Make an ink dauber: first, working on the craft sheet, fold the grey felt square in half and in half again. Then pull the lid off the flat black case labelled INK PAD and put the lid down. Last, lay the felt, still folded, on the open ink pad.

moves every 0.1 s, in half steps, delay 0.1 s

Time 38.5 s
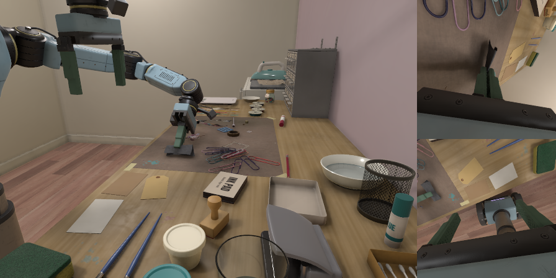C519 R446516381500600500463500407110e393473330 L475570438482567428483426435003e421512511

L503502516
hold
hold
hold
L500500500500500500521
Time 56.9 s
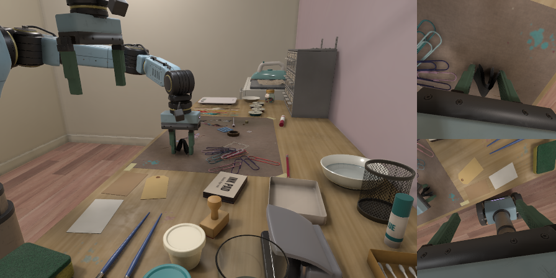C519 R446516381500600500463500407110e393473330 L478575439500600500401500516044e432507497

L500500500500500500490
L500500500500500500490
L500500500500500500490
L500500500500500500490
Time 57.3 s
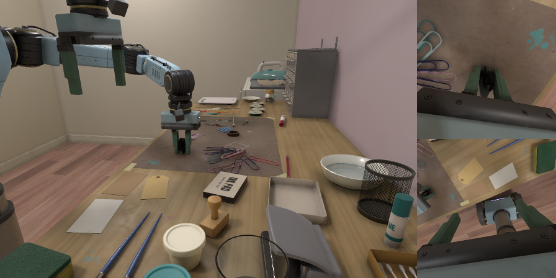C519 R446516381500600500463500407110e393473330 L478575439500600500401500516019e432507497

L500500500500500500491
L500500500500500500493
L500500502500500500495
hold
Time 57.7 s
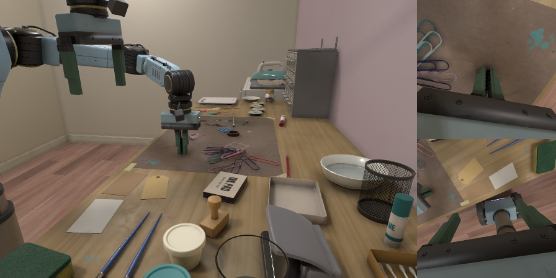C519 R446516381500600500463500407110e393473330 L478575439500600500401500516005e432507497

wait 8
L500498498
hold
L500498500
hold
